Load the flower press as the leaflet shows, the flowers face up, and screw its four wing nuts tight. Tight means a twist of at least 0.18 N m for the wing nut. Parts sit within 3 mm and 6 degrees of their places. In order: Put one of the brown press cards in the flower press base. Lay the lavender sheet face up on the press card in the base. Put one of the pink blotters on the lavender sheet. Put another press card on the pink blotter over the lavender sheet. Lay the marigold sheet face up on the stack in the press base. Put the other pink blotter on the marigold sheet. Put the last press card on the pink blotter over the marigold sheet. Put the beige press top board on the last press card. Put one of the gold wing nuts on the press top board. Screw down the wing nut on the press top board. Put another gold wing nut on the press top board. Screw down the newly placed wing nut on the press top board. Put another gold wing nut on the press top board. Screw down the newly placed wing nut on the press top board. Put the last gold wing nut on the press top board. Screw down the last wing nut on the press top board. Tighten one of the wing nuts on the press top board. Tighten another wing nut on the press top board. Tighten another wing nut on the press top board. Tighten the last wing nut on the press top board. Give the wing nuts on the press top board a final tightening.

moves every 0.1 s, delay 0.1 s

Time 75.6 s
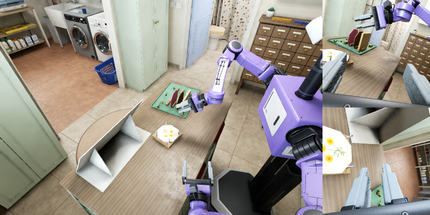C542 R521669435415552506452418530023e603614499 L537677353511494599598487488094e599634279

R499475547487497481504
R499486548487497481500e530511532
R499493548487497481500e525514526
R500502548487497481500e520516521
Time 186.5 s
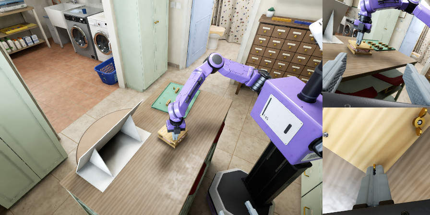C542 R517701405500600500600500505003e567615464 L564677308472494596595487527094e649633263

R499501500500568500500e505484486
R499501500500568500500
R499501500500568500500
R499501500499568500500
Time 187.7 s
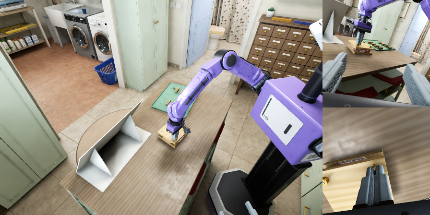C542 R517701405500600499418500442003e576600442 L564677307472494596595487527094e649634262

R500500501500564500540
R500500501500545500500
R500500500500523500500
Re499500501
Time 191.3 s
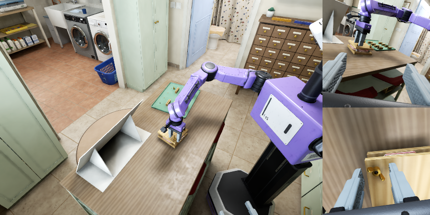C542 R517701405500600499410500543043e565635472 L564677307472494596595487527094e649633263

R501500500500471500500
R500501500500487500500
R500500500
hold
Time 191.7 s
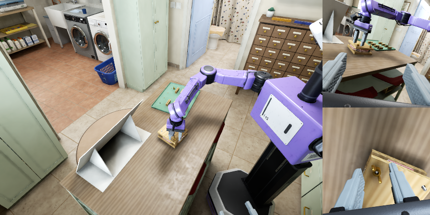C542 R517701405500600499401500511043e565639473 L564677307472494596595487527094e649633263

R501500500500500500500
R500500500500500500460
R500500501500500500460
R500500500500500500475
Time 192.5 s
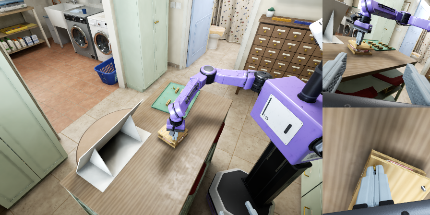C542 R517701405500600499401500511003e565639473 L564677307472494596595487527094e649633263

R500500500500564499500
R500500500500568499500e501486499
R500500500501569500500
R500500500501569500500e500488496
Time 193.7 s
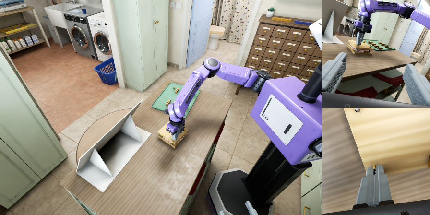C542 R517701405500600500577500564003e566624469 L564677307472494596595487527094e649634263

R500500500500570500500
R500500500500569500500e504484492
R500500500500569500500
R500500500500569499500e504485490
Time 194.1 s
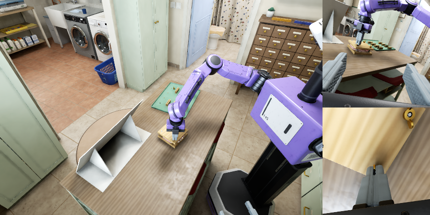C542 R517701405500600500597500475003e567617465 L564677307472494596595487527094e649634262

R500500500500569499500
R500500500500569500500
R500500500500569500500e505483485
R500500500500569500500
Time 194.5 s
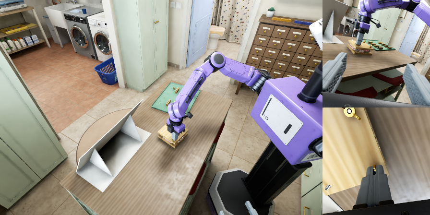C542 R517701405500600499555499417003e568613462 L564677307472494596595487527094e649633263

R500500500500569499500
R500500501500569499500e507485481
R500500501500569499500
R500500501500569499500e507487480
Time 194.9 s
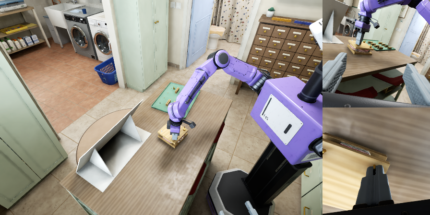C542 R517702404500600499475499403003e571607455 L564677307472494596595487527094e649633263

R500499501500569499500
R500499500500569500500e508489478
R500499500500569500500
R500499500501562500540
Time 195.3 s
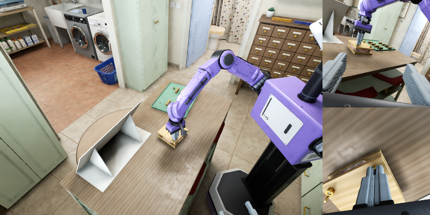C542 R517702405500600499407500463003e574601446 L564677307472494596595487527094e649634263

R500499500501541500500
R500499500500519500500
hold
R500501501500494500500
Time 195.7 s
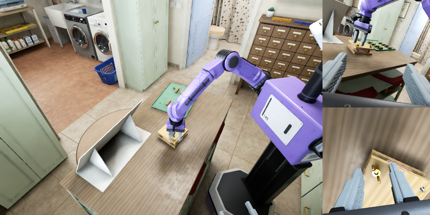C542 R517701404500600500400500509043e576600442 L564677307472494596595487527094e649634262

R500500501500472500500
R500500500500450500500e492507519
R500500500500435500500
R500501501500431501500e490512526
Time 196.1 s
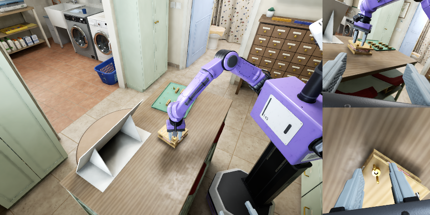C542 R517701404500600499404500473043e574602447 L564677307472494596595487527094e649633263

R500500501500431501500
R500500500500431500500
R500499500500431500500e491516521
R500500500500431500500
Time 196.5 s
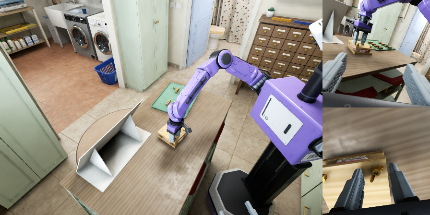C542 R517701405500600499447500415043e572605453 L564677307472494596595487527094e649634263

R500500500500432500500
R500501500500432500500e494517518
R500501500500431500500
R500500500500431501500
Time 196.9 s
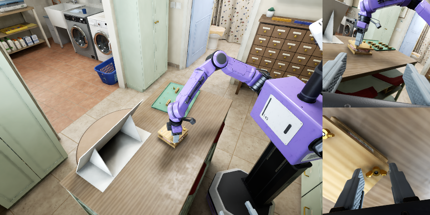C542 R517701405501600500527500404043e569610459 L564677307472494596595487527094e649634263

R500500500500431501500e495518515
R501500500500431500500
R501500500500431500500
R500500500500431500500e497518511
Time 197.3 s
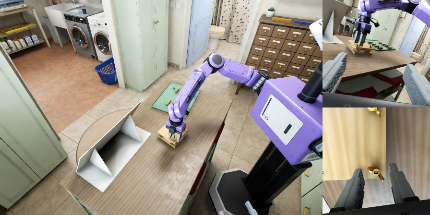C542 R517701405500600500594500465043e567618466 L564677307472494596595487527094e649633262

R500500500500431500500
R500501500500431500500
R500500501500431500500e498517509
R500500500499431501500
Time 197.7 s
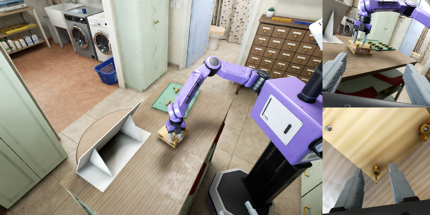C542 R517701405501600500589500546043e566624469 L564677307472494596595487527094e649634263

R500500500499432501500
R500500500499432501500e498517506
R500500500500431500500
R500500500500431500500
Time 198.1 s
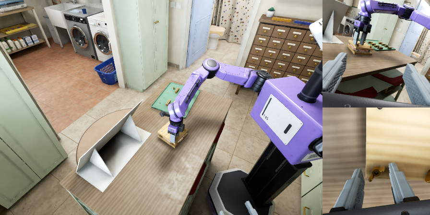C542 R517701405500600499525501597043e565630471 L564677307472494596595487527094e649633263

R500500500500431500500e499516503
R501500500500431501500
R501500500500431501500
R500500500500431501500e500514503
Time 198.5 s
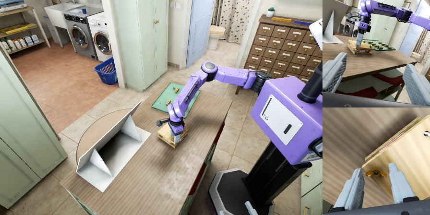C542 R517701405501600500454501589043e565634472 L564677307472494596595487527094e649634262

R500500500500431500500
R500501501500438500500e500515503
R500500501500459500500
R500501500500481500500
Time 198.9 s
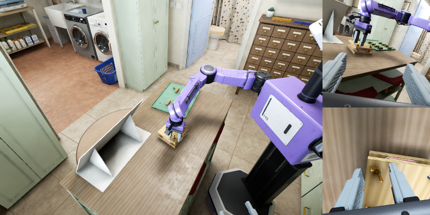C542 R517701405500600500402500519043e565640473 L564677307472494596595487527094e649634262

hold
hold
hold
R500500500500500500460
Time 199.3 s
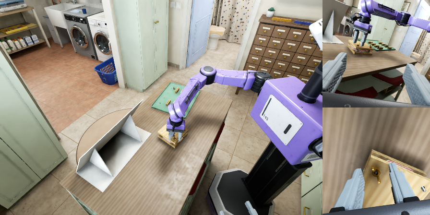C542 R517702405500600500400500510043e565640473 L564677307472494596595487527094e649634262

R500499501500500500460
R500499501500500500469
hold
R500499500500507500500
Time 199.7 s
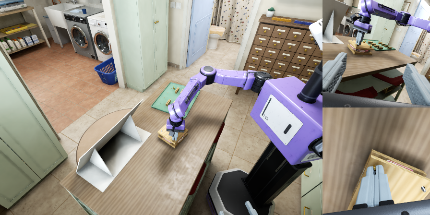C542 R517702405500600500401500510003e565640473 L564677307472494596595487527094e649634262

R500499500500528500500
R500499500500550500500e500491499
R501499500500564500500
R501500500500568500500
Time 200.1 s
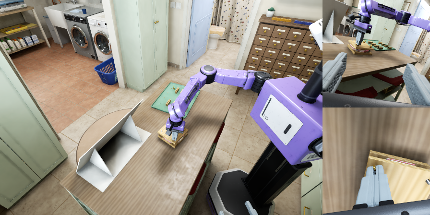C542 R516702405500600500407500536003e565638473 L564677307472494596595487527094e649634262

R501499500500569500500e500487498
R500499500500569500500
R500499500500569500500
R500499500500569500500e501485496
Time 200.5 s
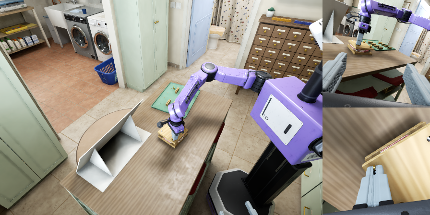C542 R517702405500600500474500596003e565632472 L564677307472494596595487527094e649633263

R500499500500569499500
R500499500500569499500
R500499500500569499500e502484495
R501499500500569500500
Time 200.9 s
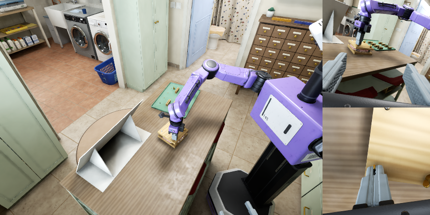C542 R516702405500600499554500584003e566626470 L564677307472494596595487527094e649634262

R501500500500569500500
R501500500500569499500e502484492
R500499501500570499500
R500499501500569499500e503485492
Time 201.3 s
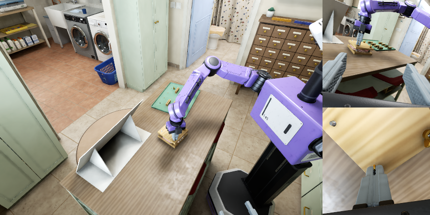C542 R517702404500600499599500517003e566621467 L564677307472494596595487527094e649633263

R500499501500569500500
R500499500500569500500e504484490
R500499500500569500500
R500499500500569499500
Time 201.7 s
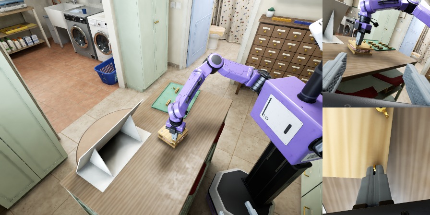C542 R517702405500600499584500446003e567616465 L564677307472494596595487527094e649633263

R500499500500569499500e505483484
R500499500500569499500
R500499501501569499500
R501499501500569499500e507484481
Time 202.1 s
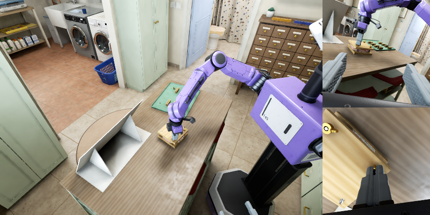C542 R516702404500600499506499400003e570609458 L564677307472494596595487527094e649633263

R501499501500569500500
R501500501500569500500e507487481
R500499500500569500500
R500499500500569499500
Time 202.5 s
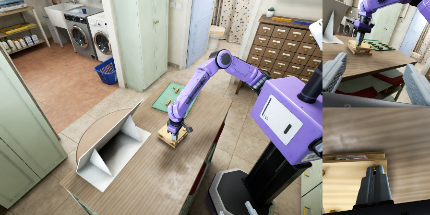C542 R517702404500600499430499429003e572604451 L564677307472494596595487527094e649634263

R500499500500569499500e508490477
R500499501500562499540
R500499501500541500500
hold
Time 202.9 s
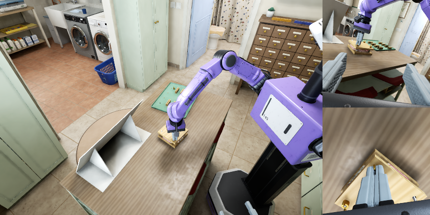C542 R517702405501600499400501500020e575600443 L564677307472494596595487527094e649633263

R500500500501505500500
R500500500500494500500
R500500500500472500500
R501501500500450500500e493507519
